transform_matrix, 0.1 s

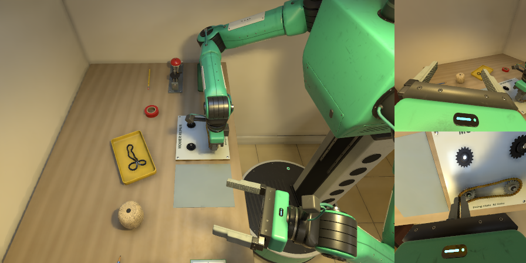R 442 -36 52, -1 0 -100, -10 -100 0, 4. L 489 298 312, 90 -42 -7, -43 -88 -20, 110. Camera 571 488 803, -8 -62 -78, -99 13 -1
right matrix: 0.995 -0.098 -0.006 0.442 -0.098 -0.995 -0.002 -0.036 -0.006 0.003 -1.000 0.052; gripper: 0.004
left matrix: -0.023 -0.425 0.905 0.489 -0.215 -0.882 -0.420 0.298 0.976 -0.205 -0.071 0.312; gripper: 0.110

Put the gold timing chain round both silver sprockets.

right matrix: 0.995 -0.098 -0.006 0.449 -0.098 -0.995 -0.001 -0.035 -0.006 0.002 -1.000 0.047; gripper: 0.000
left matrix: -0.024 -0.425 0.905 0.489 -0.216 -0.881 -0.420 0.298 0.976 -0.205 -0.071 0.311
